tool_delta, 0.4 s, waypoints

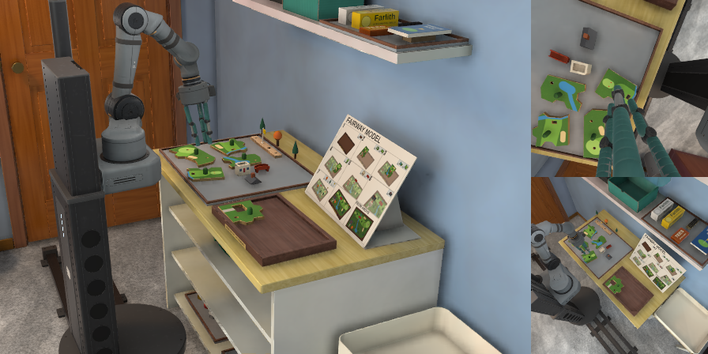R -212 830 2262, 18 98 -12, -9 -11 -99, 33. Base. Camera 975, 0 39 92, 100 0 0

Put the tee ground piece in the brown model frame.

R484490580499500500500
